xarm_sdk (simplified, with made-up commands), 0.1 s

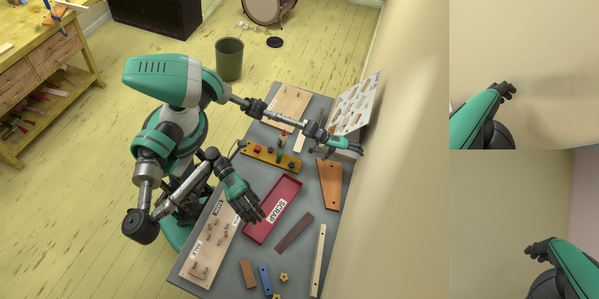R 479 -297 481, 81 -14 -57, 32 -71 63, 96, tips 15 -12 123, 21 106 124, 4 106 125, -13 107 122, -28 104 102. L 712 218 213, 42 0 -91, -87 -29 -40, 96, tips 15 35 108, 21 -129 108, 4 -126 112, -14 -126 108, -32 -118 91. Base. Camera 561 -738 1375, -24 54 -81, 91 42 0
right.set_servo_cartesian([479.4, -297.4, 480.9, 132.2, -32.0, 54.3])
right.set_gripper_position(850)
right.move_thumb(15.0, -12.0, 123.1)
right.move_index(21.1, 105.7, 124.2)
right.move_middle(4.0, 106.3, 125.3)
right.move_ring(-12.5, 106.7, 121.6)
right.move_little(-28.1, 104.4, 102.2)
left.set_servo_cartesian([711.6, 218.1, 212.6, -156.3, -7.0, -74.9])
left.set_gripper_position(850)
left.move_thumb(14.8, 35.4, 107.6)
left.move_index(21.1, -129.2, 107.6)
left.move_middle(4.4, -125.6, 111.7)
left.move_ring(-13.6, -126.0, 107.7)
left.move_little(-31.8, -118.5, 91.0)
base.move(0.0, 0.0, 0.0)

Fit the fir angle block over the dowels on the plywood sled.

right.set_servo_cartesian([479.2, -297.2, 481.0, 132.2, -32.0, 54.3])
left.set_servo_cartesian([711.6, 218.1, 211.4, -156.6, -7.0, -74.8])
left.move_thumb(15.1, 33.8, 109.1)
left.move_index(21.1, -127.1, 109.2)
left.move_middle(4.0, -126.8, 111.5)
left.move_ring(-12.2, -127.6, 107.1)
left.move_little(-28.9, -119.7, 88.5)
base.move(0.1, -0.1, 0.0)
